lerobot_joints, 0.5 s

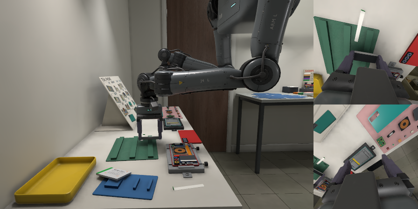R joints -15 7 -6 127 13 -112 25, 329 -250 163, 0 -1 -100, -50 -87 1, 94. L joints 1 -1 -17 90 -24 -92 -46, 408 95 35, 0 0 -100, -100 -5 0, 67. Torso joints 560. Base. Camera 377 775 273, 0 -99 -17, -100 0 -3
{"right_j1.pos": -14.6, "right_j2.pos": 7.0, "right_j3.pos": -5.6, "right_j4.pos": 126.6, "right_j5.pos": 13.4, "right_j6.pos": -112.1, "right_j7.pos": 24.8, "right_grip.pos": 100, "left_j1.pos": 1.3, "left_j2.pos": -1.0, "left_j3.pos": -17.5, "left_j4.pos": 90.1, "left_j5.pos": -23.6, "left_j6.pos": -91.7, "left_j7.pos": -46.0, "left_grip.pos": 71, "t1.pos": 559.6, "forward.pos": 0.0, "left.pos": 0.0, "turn_left.pos": 0.0}

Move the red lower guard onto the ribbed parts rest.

{"right_j1.pos": -14.5, "right_j2.pos": 6.9, "right_j3.pos": -5.6, "right_j4.pos": 126.6, "right_j5.pos": 13.4, "right_j6.pos": -112.1, "right_j7.pos": 24.8, "right_grip.pos": 100, "left_j1.pos": 1.6, "left_j2.pos": -0.5, "left_j3.pos": -17.9, "left_j4.pos": 88.7, "left_j5.pos": -23.6, "left_j6.pos": -90.3, "left_j7.pos": -46.0, "left_grip.pos": 65, "t1.pos": 559.5, "forward.pos": 0.0, "left.pos": 0.0, "turn_left.pos": 0.0}
